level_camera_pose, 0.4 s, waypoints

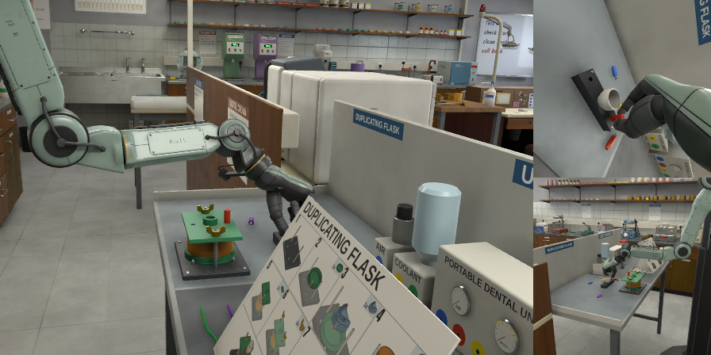R 81 413 1069, 21 88 -42, 89 0 45, 0, tips 20 44 148, 22 71 149, 8 53 81, -13 49 72. Base. Camera 465, 1 25 97, 100 -3 0
R520603517521588458589500545000t500500500i500500500m500500500r500500500 B500500500

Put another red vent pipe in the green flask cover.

R520598517522588458589500546000t501514496i502488496m500501496r500501496
